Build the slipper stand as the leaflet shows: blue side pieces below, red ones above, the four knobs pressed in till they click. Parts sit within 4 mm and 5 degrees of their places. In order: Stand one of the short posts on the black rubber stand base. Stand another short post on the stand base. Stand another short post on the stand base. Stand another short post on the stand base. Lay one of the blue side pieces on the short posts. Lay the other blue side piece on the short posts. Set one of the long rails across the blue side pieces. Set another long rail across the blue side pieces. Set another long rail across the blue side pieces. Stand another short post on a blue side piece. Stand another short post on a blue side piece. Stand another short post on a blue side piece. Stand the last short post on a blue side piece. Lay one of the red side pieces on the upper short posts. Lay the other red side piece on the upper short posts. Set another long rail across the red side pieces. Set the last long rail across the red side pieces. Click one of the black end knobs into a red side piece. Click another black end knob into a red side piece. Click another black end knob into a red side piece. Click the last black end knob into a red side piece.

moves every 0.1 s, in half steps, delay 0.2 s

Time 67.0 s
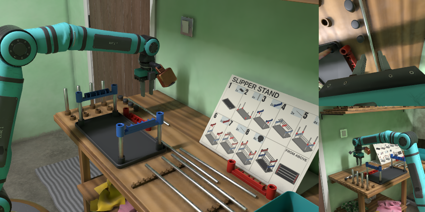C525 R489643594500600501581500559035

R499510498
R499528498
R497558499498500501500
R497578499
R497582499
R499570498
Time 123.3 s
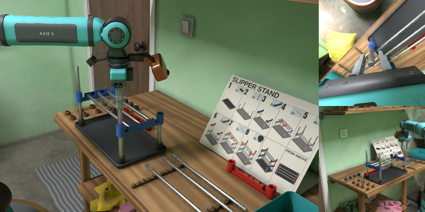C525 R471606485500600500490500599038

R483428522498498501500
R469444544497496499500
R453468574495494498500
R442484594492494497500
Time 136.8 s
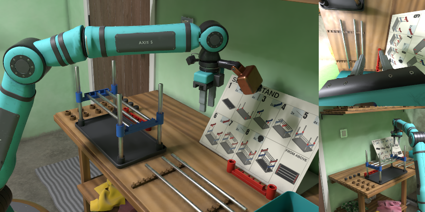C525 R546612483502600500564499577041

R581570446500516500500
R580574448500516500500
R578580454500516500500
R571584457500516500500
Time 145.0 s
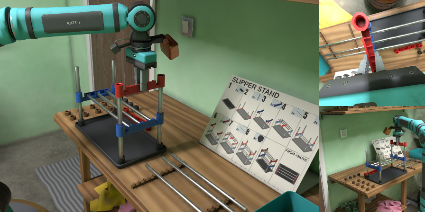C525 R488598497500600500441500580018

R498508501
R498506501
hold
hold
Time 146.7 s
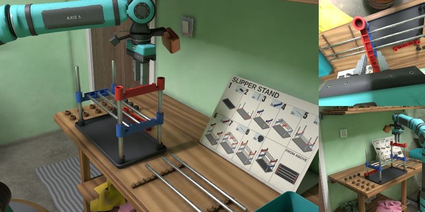C525 R487590501500600500450500587028

R495526585497544499500
R497538584496544500500
R496546582496544500500
R495550580496544500500
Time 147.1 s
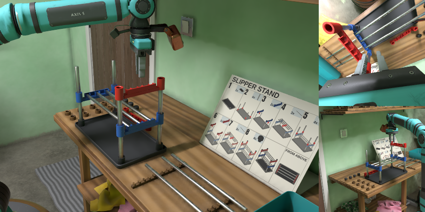C525 R486592515500600498476502597028

R494554577497544499500
R493556575497544499500
R492560573497544499500
R492564573498544501500
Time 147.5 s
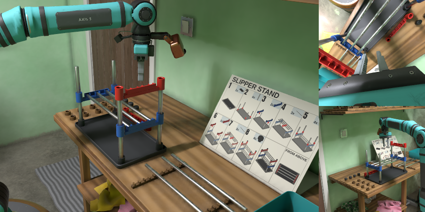C525 R486602530499600495504505600028

R489568572500546500500
R487570571500546500500
R484574570500544500500
R484578570502544499500
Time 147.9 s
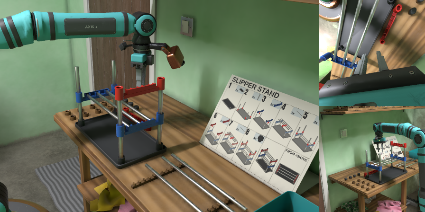C525 R485615544497600494533506594028

R482586571504544498500
R480592570505544496500
R479594559505540496500
R483590546507534495500
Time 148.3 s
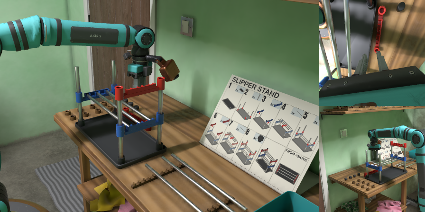C525 R482630557496600496559506581028

R488574529507524495500
R494552516507516495500
R496528506
R498510501
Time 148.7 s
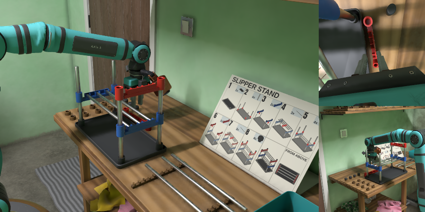C525 R479646565499600499574501568028

hold
R499498498
hold
hold
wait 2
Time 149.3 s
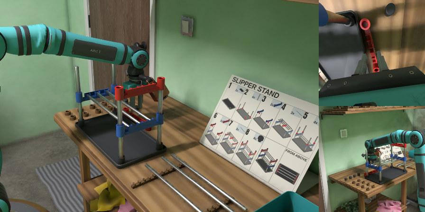C525 R479649566500600501575500566028

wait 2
R499508498
R499520498
R501540497499502498500
R500554496
R499556498
R499548498500500500500
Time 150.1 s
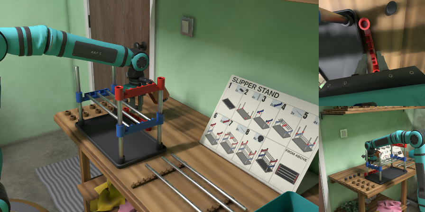C525 R479654566500600500576500566028

R499534498
R498522496
hold
hold
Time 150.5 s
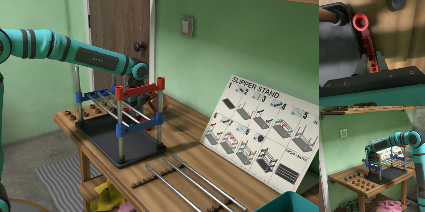C525 R479663566500600500576500565028

hold
R497498499500500500473
hold
hold
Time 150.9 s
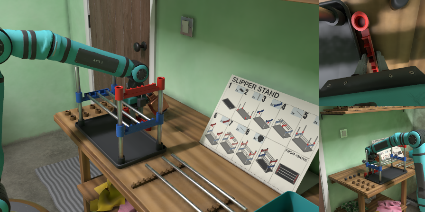C525 R479664566500600500576500565026

hold
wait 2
R499484498
R500466500
R500434500500498500500
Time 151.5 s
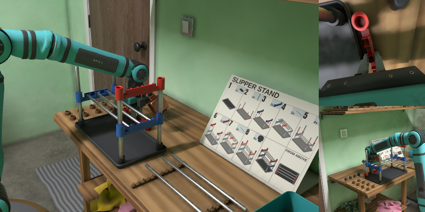C525 R479663566500600500576500565018

R499408503
R499386507500494500500
R498378512500490500500
R500376520498486501500
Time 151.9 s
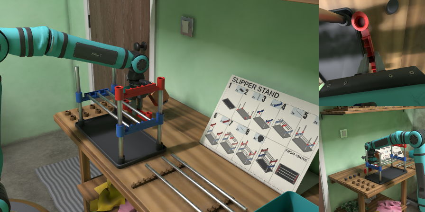C525 R479649567500600500575500567018

R498376527497482499500
R495380539497478499500
R489384546499474498500
R484392555499468498500
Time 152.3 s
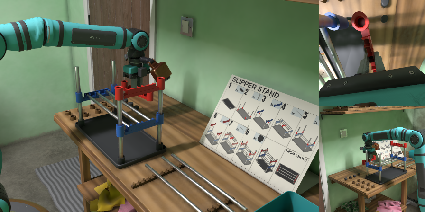C525 R479626571501600499567500574018

R475402559498462496500
R468418557498458496500
R461432551498458496500
R457446542501458497500
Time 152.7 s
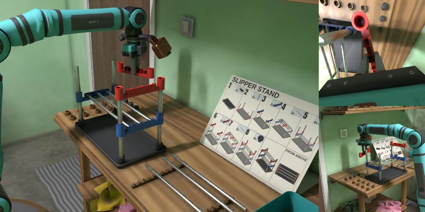C525 R475608582504600498548500588018

R454456535501458497500
R450462526503458497500
R446468516503458497500
R442472507504458498500
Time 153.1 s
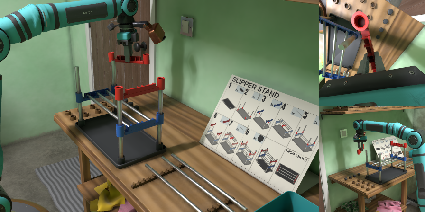C525 R467600589506600499523500597018

R441476499503458501500
R439478489503458501500
R437478479502458504500
R438480468502458504500
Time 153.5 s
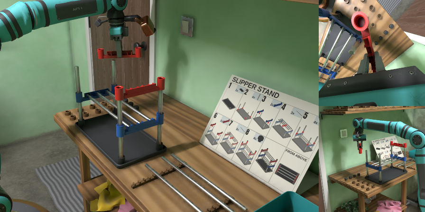C525 R457595590507600502495498600018

R439480459502458504500
R442482446500458504500
R445482437500458504500
R453486426498460505500
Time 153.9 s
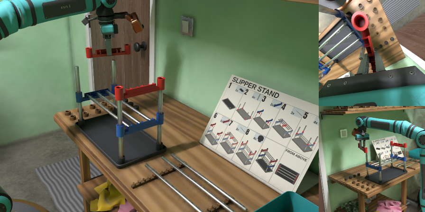C525 R446592583504600504469497595018

R461490423496462506500
R474496429495468504500
R484502442494474502500
R492510462496484500500
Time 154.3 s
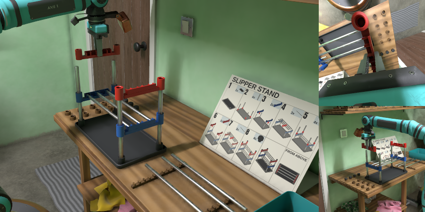C525 R439591570500600503446498584018

R498514479
R499512492497498499500
hold
hold
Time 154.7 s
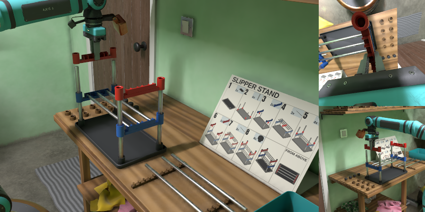C525 R438593565500600500440499580018

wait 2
R497500499
R497506497500502500500
R497510497
R498510496
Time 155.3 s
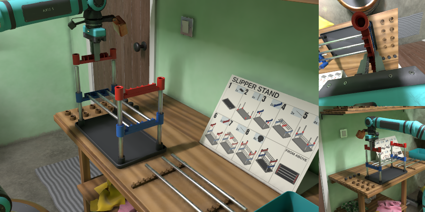C525 R438594566500600500440500580018

R499510498
R499512498
R497512499
R497510499
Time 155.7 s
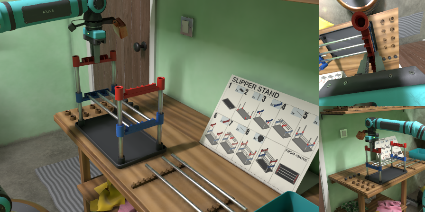C525 R438596565500600500441500581018

R497510499
R499510498
R498510496
R498506496
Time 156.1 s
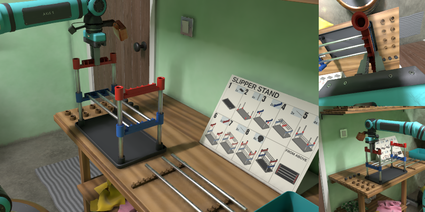C525 R438599566500600500441500581018

hold
hold
hold
hold
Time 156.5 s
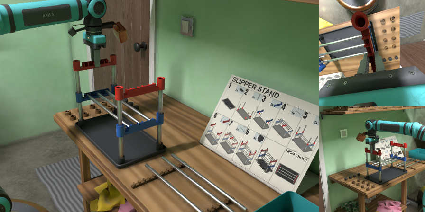C525 R438600565500600500441500581018

R497498499500500500523
hold
hold
hold
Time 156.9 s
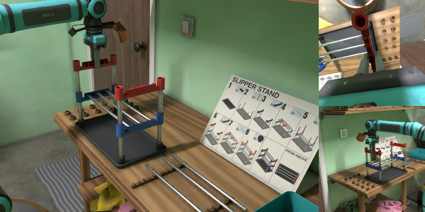C525 R438600565500600500441500581038

R499492498
R499478498
R501460493500502500500
R507442482500510500500
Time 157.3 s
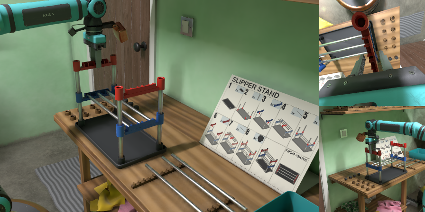C525 R438599565500600500441500581041

R520434461502518499494
R539438433502526499500
R557448410502532499500
R569460397500534500500
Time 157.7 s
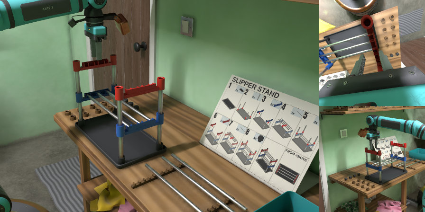C525 R441588559500600501449499586035

R575472394500534500500
R578480393500534500500
R581486394499534498500
R583492395499534498500
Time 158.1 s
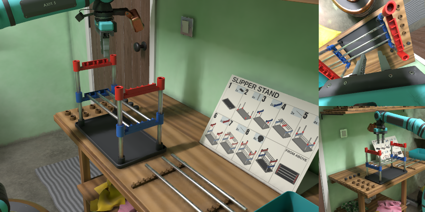C525 R455583541500600502469498595035

R584498397499534498500
R587506398499534498500
R590510399499534498500
R591516403497536499500
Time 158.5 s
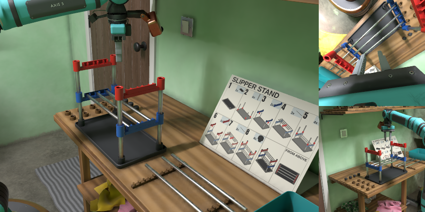C525 R470582522500600503491497600035

R592522404497536499500
R591528407497536499500
R592532409499536498500
R592536411499536498500
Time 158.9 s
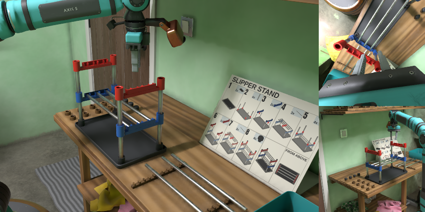C525 R487586505501600502513497599035

R594542414497536499500
R594550419497536499500
R593556423498536501500
R591560427498534501500
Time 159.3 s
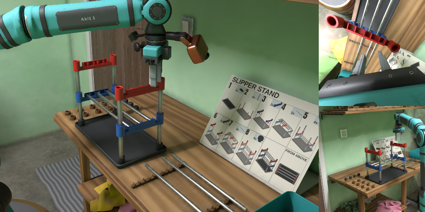C525 R505593489502600502536498593035

R589566429498534501500
R587572433499534498500
R583580439500536500500
R578586443498534501500
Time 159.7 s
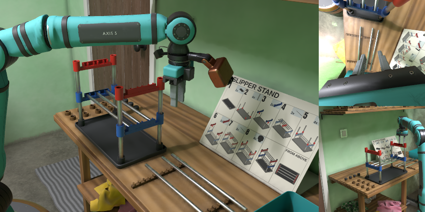C525 R522605476501600502556498583035

R574594449498532501500
R565602455498530501500
R554604464498528501500
R539600475498524501500
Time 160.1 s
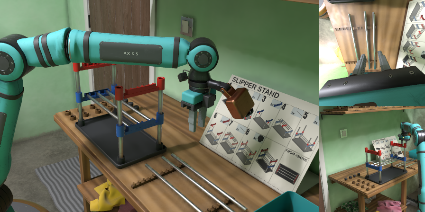C525 R536623466500600501572499569035

R524584485498518501500
R510560493497512499500
R502536499
R498514501499502498500
